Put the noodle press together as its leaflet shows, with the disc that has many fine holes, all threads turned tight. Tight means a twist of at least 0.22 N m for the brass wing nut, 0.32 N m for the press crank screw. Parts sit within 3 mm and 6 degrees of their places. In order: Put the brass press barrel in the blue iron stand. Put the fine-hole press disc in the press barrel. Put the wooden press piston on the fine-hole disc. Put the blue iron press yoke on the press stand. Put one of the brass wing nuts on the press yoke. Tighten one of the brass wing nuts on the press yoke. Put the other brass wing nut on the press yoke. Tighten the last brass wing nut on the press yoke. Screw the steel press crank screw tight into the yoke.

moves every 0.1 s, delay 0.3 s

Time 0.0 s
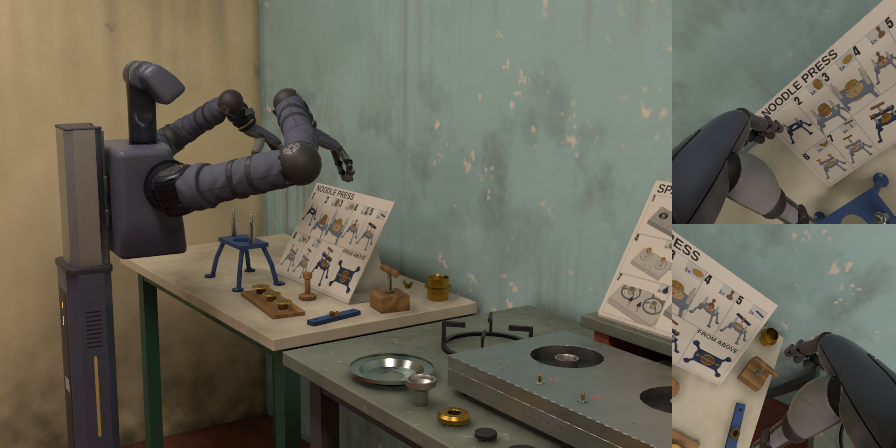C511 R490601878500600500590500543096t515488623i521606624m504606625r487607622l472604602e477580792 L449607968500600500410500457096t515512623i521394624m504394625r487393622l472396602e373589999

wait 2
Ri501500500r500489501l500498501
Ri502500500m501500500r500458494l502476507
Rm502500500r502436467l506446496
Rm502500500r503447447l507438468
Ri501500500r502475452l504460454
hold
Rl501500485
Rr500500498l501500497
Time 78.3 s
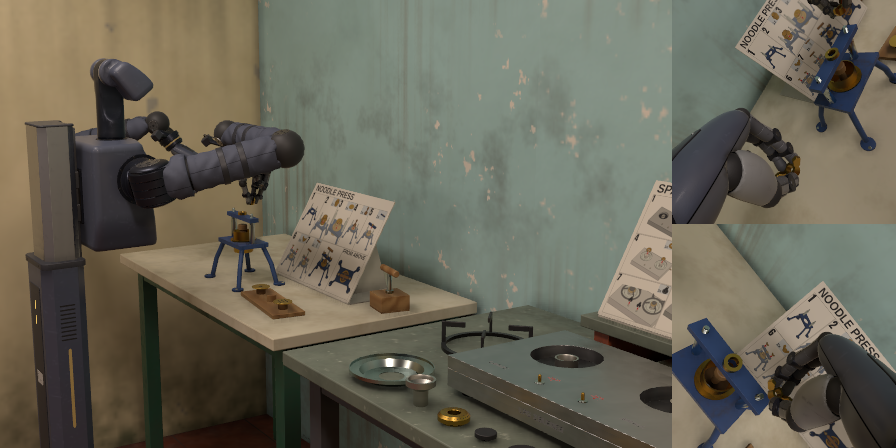C511 R437628950500600500564500577007t514533624i524555626m506554625r490543556l478542551e466580863 L390625999500600500400500505007t514467624i524445626m506445625r490457556l478458551e290598999

hold
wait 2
R501501500
R501503501
R501505501
R501505500
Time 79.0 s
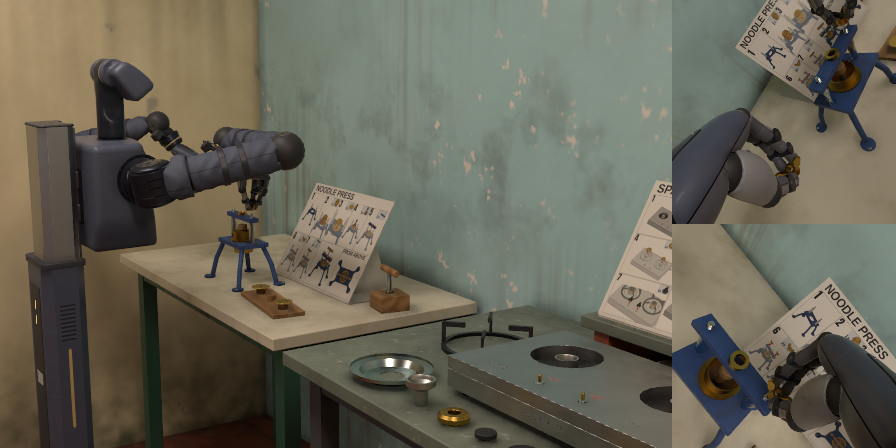C511 R437630950500600500563499577007t514533624i524555626m506554625r490543556l478542551e467581863 L390625999500600500400500505007t514467624i524445626m506445625r490457556l478458551e290598999

R501504500
R500504500
R500505500t501512496
R500505499
R500504499
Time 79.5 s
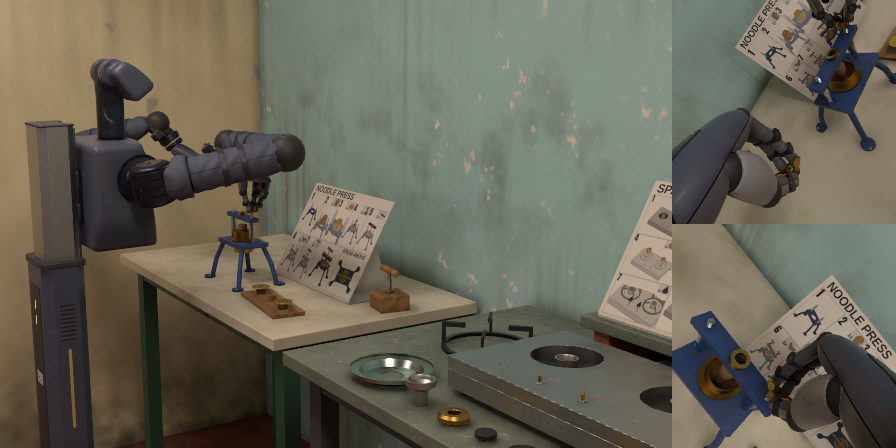C511 R438632950500600500563500577007t514533624i524555626m506554625r490543556l478542551e467583863 L390625999500600500400500505007t514467624i524445626m506445625r490457556l478458551e290598999

R500504500
hold
Ri499493498m500497499
hold
hold
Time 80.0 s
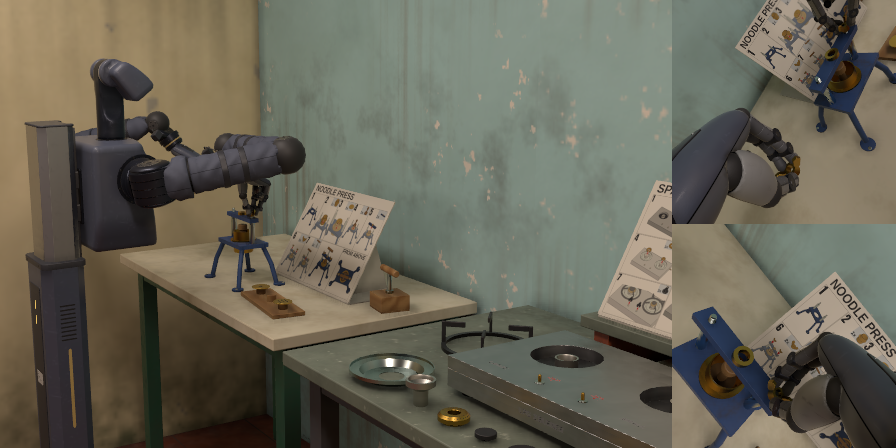C511 R438634950500600501563499577007t513532624i524555626m506554625r490543556l478542551e467584863 L390625999500600500400500505007t514467624i524445626m506445625r490457556l478458551e290598999

R500502500499500501500t501506499i499497499m500499500
R501502501t499500500i499500500m500500499
R501501502t500498500i499502500m500502500
Rt500498500i500503500m500503500
R501501502t500497500i500505500m500505501
R502500503t501494500i500512500m500511501r500499502l500499501
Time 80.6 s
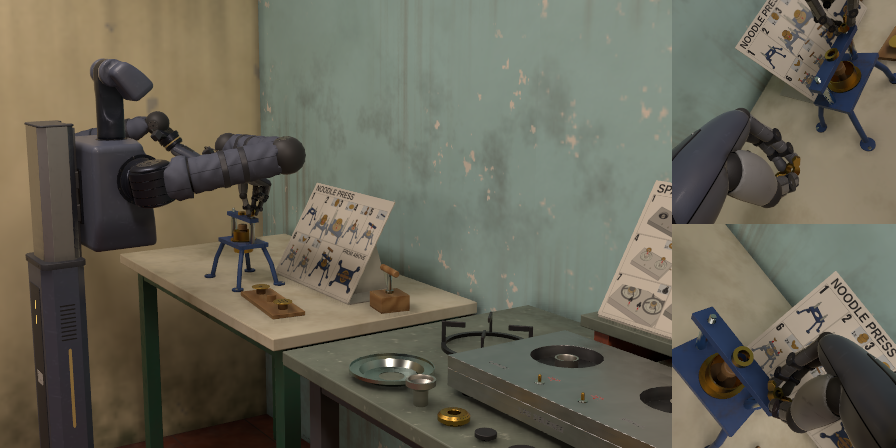C511 R438634951500600500564500577009t513531625i524555626m506554624r490543556l478542551e467584863 L390625999500600500400500505007t514467624i524445626m506445625r490457556l478458551e290598999

R502499503t502485499i500517499m500517500r500497503l501497503
R502499503t502484499i500515500m500516500r500498506l501498505
R502499503t502490500i500509500r500499504
R501499503t500501500r500500503l500500503
R498498505r500500502l500500503
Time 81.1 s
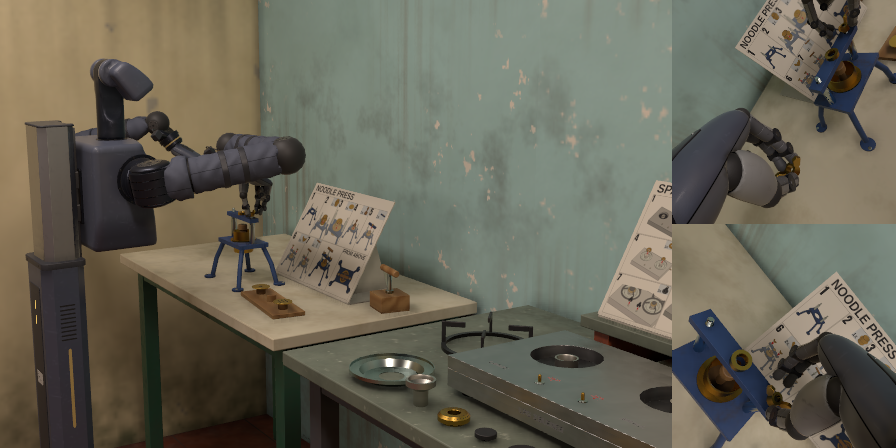C511 R439634952500600500564501577034t514520624i524569626m506568625r490540558l478540553e467584864 L390625999500600500400500505007t514467624i524445626m506445625r490457556l478458551e290598999

R495498508t500505500r500500502
R496498511r500500502
R499499512r500500502l500500502
R504500511r500500502
R507501509r500500502
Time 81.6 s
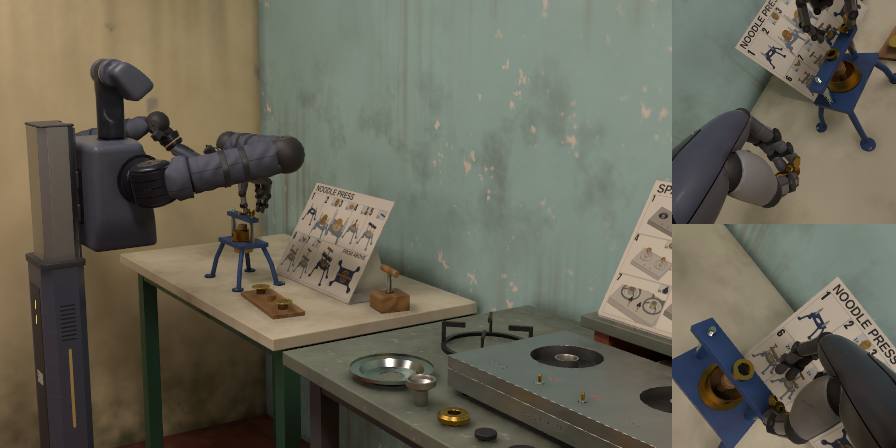C511 R438633956500600500563501577042t515518624i524575626m506575625r490540563l479539558e466584868 L390625999500600500400500505007t514467624i524445626m506445625r490457556l478458551e290598999

R511500507
R513500504t500505500
R513500500
R513500497t499507500e502498491
R512500493
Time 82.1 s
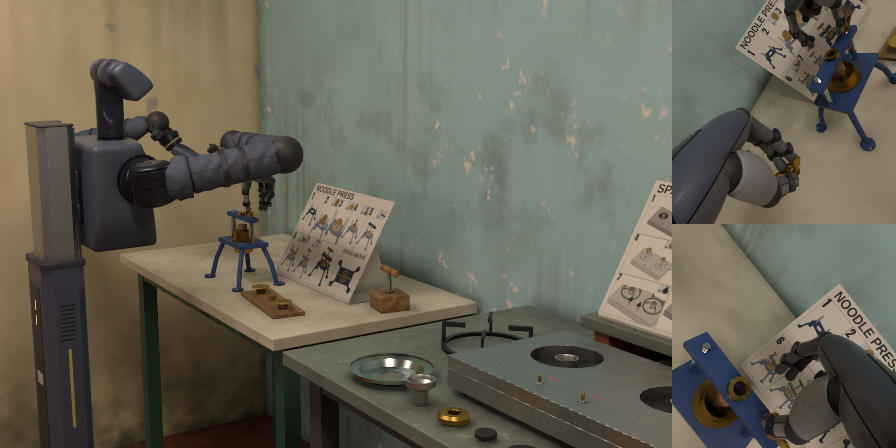C511 R441633960499600499563501577046t516514625i524575626m506575625r490540566l478539559e466585870 L390625999500600500400500505007t514467624i524445626m506445625r490457556l478458551e290598999

R509500489t496505499
R505500487
R501500486t495500499
R497501486t495498500
R493501488t495495500
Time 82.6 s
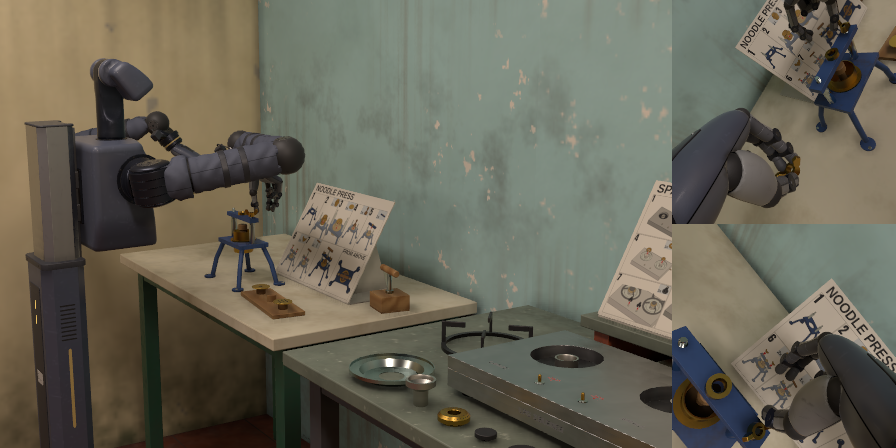C511 R446633957499600500564501577038t518522624i524575626m506575625r490540566l478539559e467585866 L390625999500600500400500505007t514467624i524445626m506445625r490457556l478458551e290598999

R490501491t496493501
R488500495t497492501
R487500500t499491501
R487500504t501492501
R489500507t503494501
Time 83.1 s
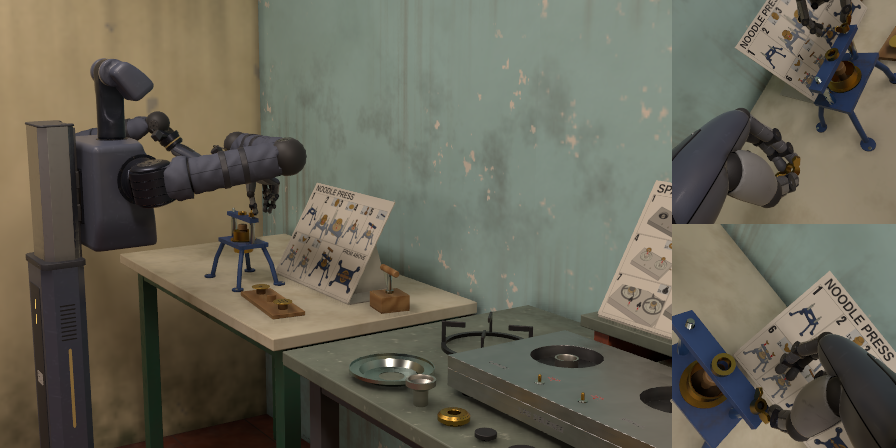C511 R443634952500600500564501577038t511522624i524575626m506575625r490540566l478539559e467585862 L390625999500600500400500505007t514467624i524445626m506445625r490457556l478458551e290598999

R491500510t505496501
R495500512t506498500
R499500513t507500500
R504500512t507502500e497497508
R508500511t506505500
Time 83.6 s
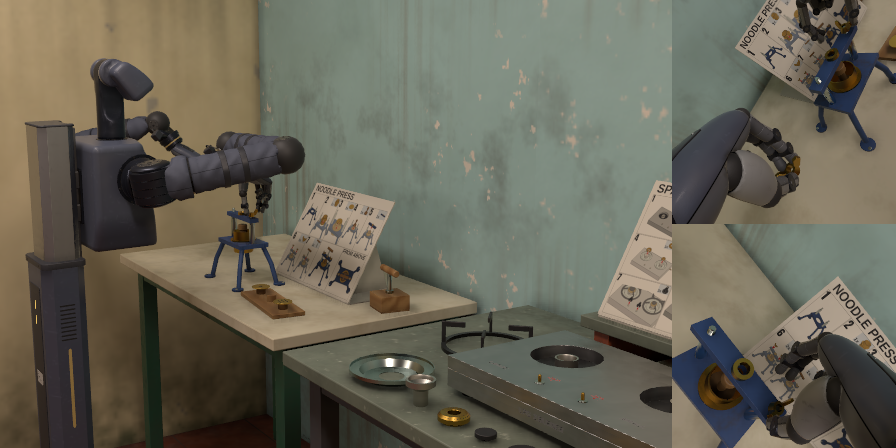C511 R438634955500600499563501577046t510514625i524575626m506575625r490540566l478539559e466584866 L390625999500600500400500505007t514467624i524445626m506445625r490457556l478458551e290598999

R511499508t505507500
R512500504t503509500
R513500499t501510499
R513500495t499509499
R511500492t497508499
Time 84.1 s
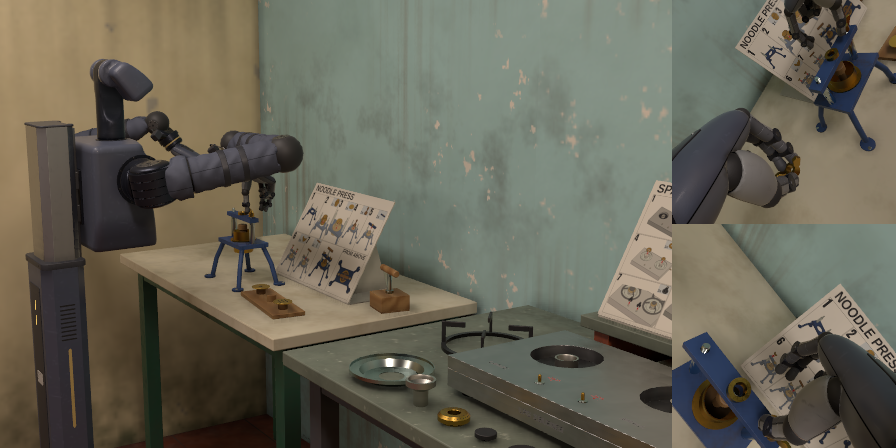C511 R441634960499600499563501577048t518512625i524575626m506575625r490540566l478539559e465584870 L390625999500600500400500505007t514467624i524445626m506445625r490457556l478458551e290598999

R508500490t495506499
R504500487t494503500
R500501486t493500500
R496501487t493497500
R493501489t493495500
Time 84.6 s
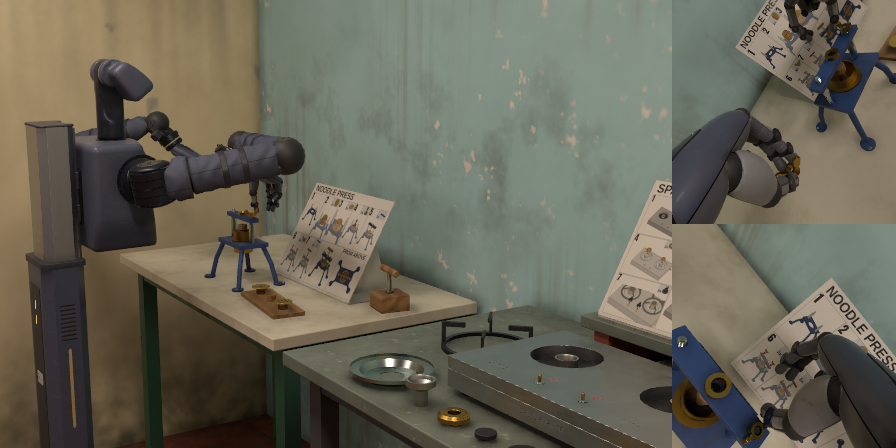C511 R446634956500600500564500577036t520524624i524575626m506575625r490540566l478539559e467585864 L390625999500600500400500505007t514467624i524445626m506445625r490457556l478458551e290598999

R490501492t494493501
R488501495t496491501
R491501497t499490501
Rt501491501
Rt503492501
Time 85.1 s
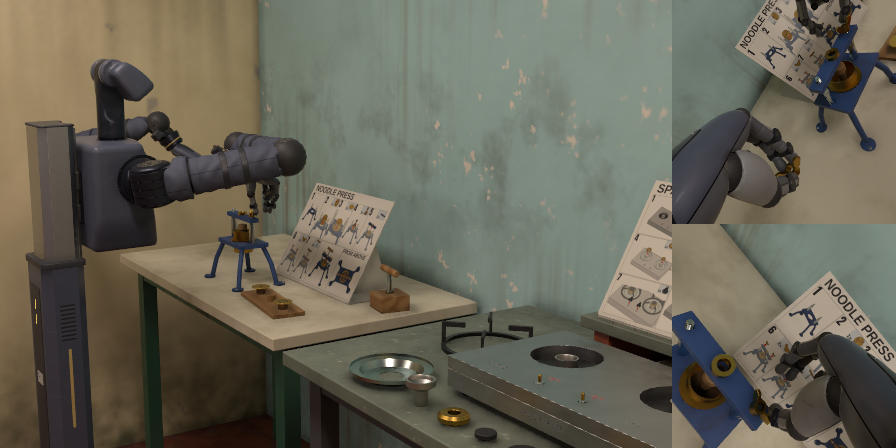C511 R443634952500600500564500577035t512525623i524575626m506575625r490540566l478539559e467585862 L390625999500600500400500505007t514467624i524445626m506445625r490457556l478458551e290598999

R498500500t504494501
Rt505496501
Rt505498500
R494500502t505499500
R490500504t505500500
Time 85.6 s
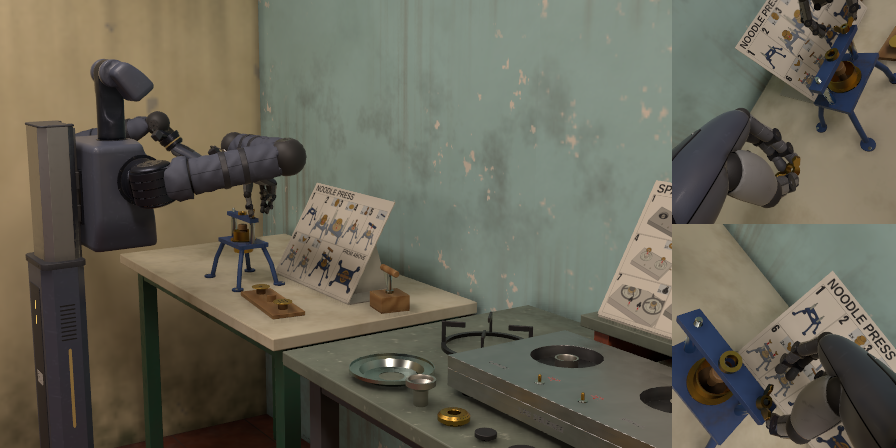C511 R442634952500600500563501577045t511515625i524575626m506575625r490540566l478539559e467585862 L390625999500600500400500505007t514467624i524445626m506445625r490457556l478458551e290598999

R490500507t505501500
R492499510t505501500e497495512
R496499512t505502500
R500500513t505504500
R505501512
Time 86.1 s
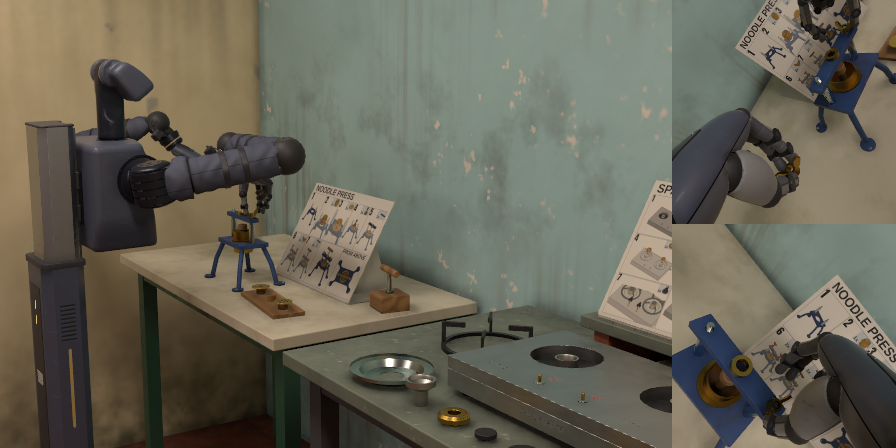C511 R438634954499600500563501577046t514514625i524575626m506575625r490540566l478539559e466584866 L390625999500600500400500505007t514467624i524445626m506445625r490457556l478458551e290598999

R509500510t502506500
R512500506t501507500
R512500503t499507499
R513500499t498507499
R512500495t497506499
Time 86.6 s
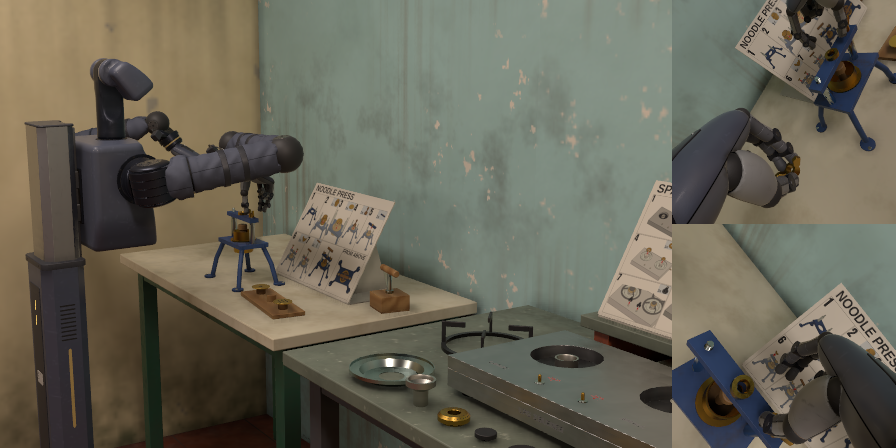C511 R440634960499600499563501577045t518515625i524575626m506575625r490540566l478539559e466584870 L390625999500600500400500505007t514467624i524445626m506445625r490457556l478458551e290597999

R510500491t496504499
R507500489t495503500
R504500487t494501500
R500500486t494499500
R496501487t494496500
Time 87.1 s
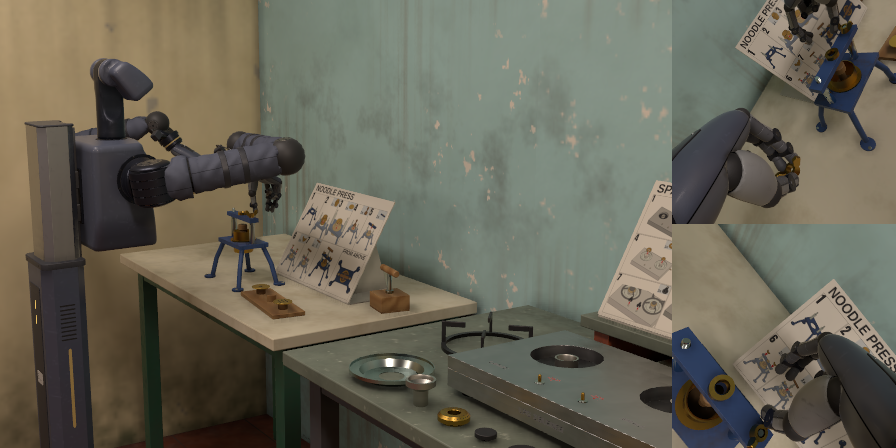C511 R446634957500600500564500577038t519523624i524575626m506575625r490540566l478539559e467585865 L389625999500600500400500505007t514467624i524445626m506445625r490457556l478458551e290597999

R491501489t495494500
R489501493t496492501e499494499
R487500497t498491501e499496503
R486500501t500492501e498498508
R487500504t502493501
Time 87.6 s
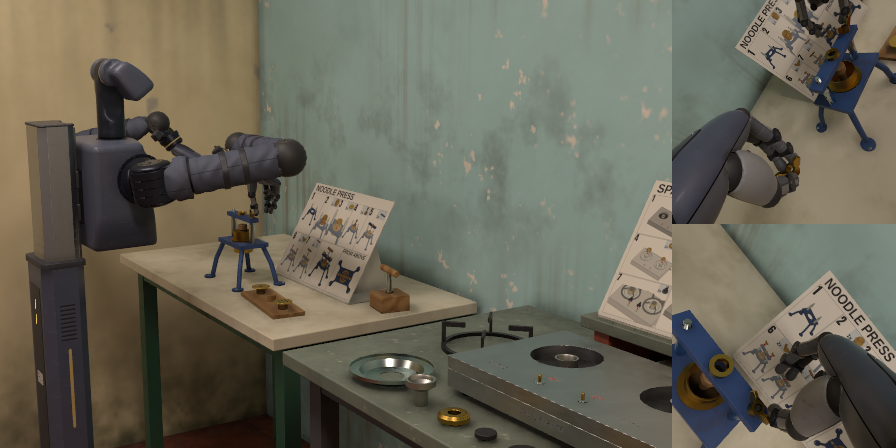C511 R444634952500600500564500577037t512523623i524575626m506575625r490540566l478539559e467584861 L390625999500600500400500505007t514467624i524445626m506445625r490457556l478458551e290598999

R490500508t504495501
R493499511
R497500513t506499500
R501500513t507501500
R505500512t507503500
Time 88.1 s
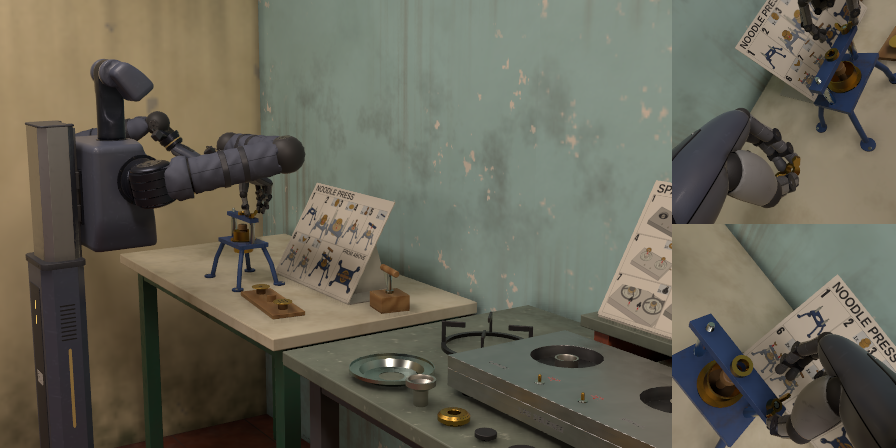C511 R438634955500600499563501577046t510514625i524575626m506575625r490540566l478539559e466584867 L390625999500600500400500505007t514467624i524445626m506445625r490457556l478458551e290598999

R508500510t506506500
R511500506t504507500
R512500502t502509499
R508500500t500509499
R504500500t498509499
